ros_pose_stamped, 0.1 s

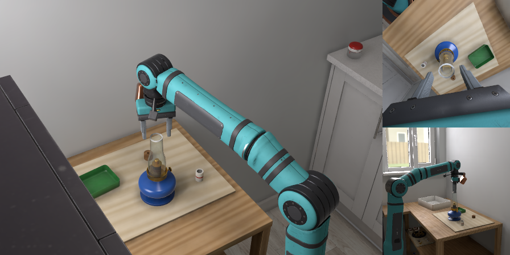R 541 343 273, 0 0 -100, 0 100 0, 64. Camera -767 530 1374, 76 -17 -63, -20 -98 2
pose: {position: {x: 0.5411, y: 0.3426, z: 0.2730}, orientation: {x: 0.000, y: -1.000, z: 0.001, w: 0.001}}
gripper: {position: 0.0641}

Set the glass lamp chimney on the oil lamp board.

pose: {position: {x: 0.5411, y: 0.3428, z: 0.2436}, orientation: {x: 0.000, y: -1.000, z: 0.000, w: 0.000}}
